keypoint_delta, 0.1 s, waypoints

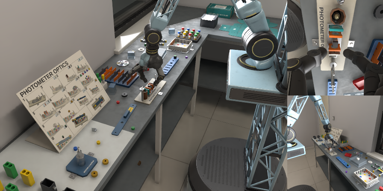R 26 810 1290, -3 99 10, -91 -7 41, 36, tips 0 -31 176, 30 121 160, 0 29 178, -30 121 160. Base. Camera 888, -1 58 82, 100 1 0

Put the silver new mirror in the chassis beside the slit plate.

R495472493493500505506501499t500504500i500503498m500496500r500504497 B501500500
